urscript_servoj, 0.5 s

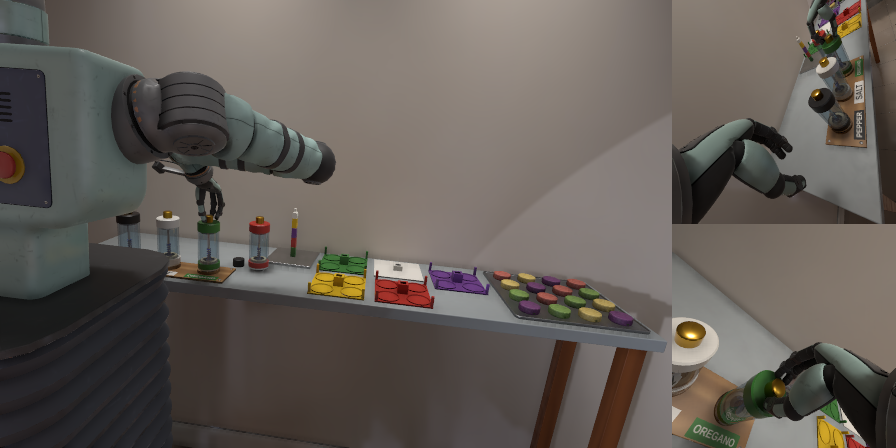R joints 65 47 -69 134 88 -134 154, 383 -111 1005, -1 -1 -100, 97 -22 0, 27, tips 13 19 105, 20 58 105, 5 59 105. L joints 102 100 -114 136 86 -34 30, 369 262 1046, 0 0 -100, -77 64 0, 33, tips 13 -17 104, 20 -62 105, 6 -62 105. Torso joints 319. Base. Camera -517 -514 1244, 97 8 -24, 11 -99 8
servoj([1.1429, 0.8200, -1.2021, 2.3396, 1.5416, -2.3346, 2.6866]) # right
rq_move(171) # right
set_thumb([0.013, 0.019, 0.105]) # right
set_index([0.020, 0.058, 0.105]) # right
set_middle([0.005, 0.059, 0.105]) # right
servoj([1.7733, 1.7509, -1.9848, 2.3690, 1.4992, -0.5943, 0.5152]) # left
rq_move(152) # left
set_thumb([0.013, -0.017, 0.104]) # left
set_index([0.020, -0.062, 0.105]) # left
set_middle([0.006, -0.062, 0.105]) # left
set_torso([0.319])
set_base([0.000, 0.000, 0.0000])

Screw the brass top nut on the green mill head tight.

servoj([0.9013, 1.0311, -0.9521, 2.3424, 1.2551, -1.4654, 1.2500]) # right
rq_move(172) # right
set_thumb([0.012, 0.019, 0.105]) # right
set_middle([0.006, 0.059, 0.105]) # right
servoj([1.7728, 1.7504, -1.9853, 2.3670, 1.5014, -0.5930, 0.5119]) # left
rq_move(153) # left
set_thumb([0.013, -0.016, 0.105]) # left
set_middle([0.006, -0.063, 0.105]) # left
